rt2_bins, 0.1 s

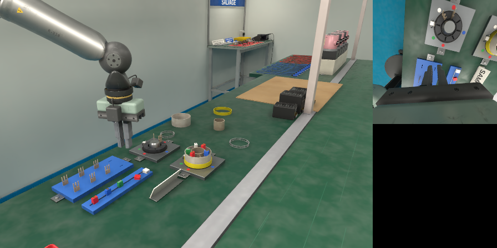R 426 -360 67, 0 0 -100, 31 -95 0, 12. Base. Camera -23 -879 386, 76 53 -37, 57 -82 -1

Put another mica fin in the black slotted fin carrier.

0 114 127 128 128 128 116 228 128 128 128
